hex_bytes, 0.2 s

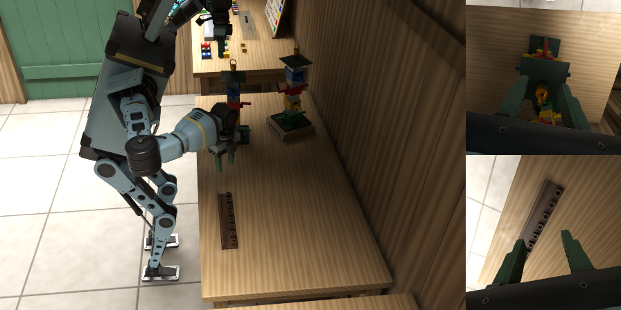R -40 997 1231, -1 100 0, 72 1 70, 48. L -55 784 1703, 0 100 -1, 9 1 100, 42. Base. Camera 1968, -1 61 79, 100 1 0

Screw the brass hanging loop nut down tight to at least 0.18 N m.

8008008008008008009099D77A77F98008008009E9800800800
